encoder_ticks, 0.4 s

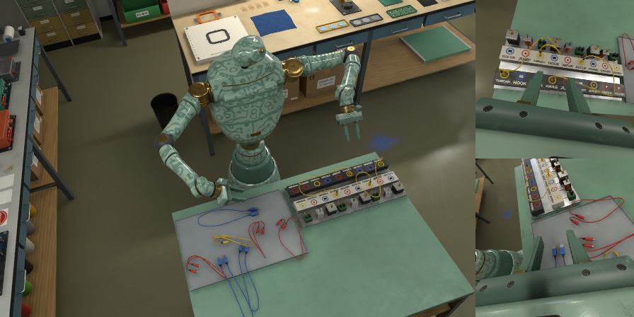R joints 84 51 -87 77 -62 70 -94, 557 -200 196, 11 81 -57, 99 -14 -1, 40. L joints 63 92 -59 130 79 -62 60, 462 385 241, 70 -7 -71, -9 -100 1, 40. Torso joints 389. Base. Camera 1535 -382 1640, -63 12 -77, 29 95 -9
3004,2631,1064,2921,1347,2843,981,40,2762,3093,1382,3523,2941,1348,2726,40,389,0,0,2048

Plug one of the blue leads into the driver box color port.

2966,2608,1066,2918,1350,2798,985,40,2763,3092,1382,3523,2941,1346,2727,40,389,0,0,2048
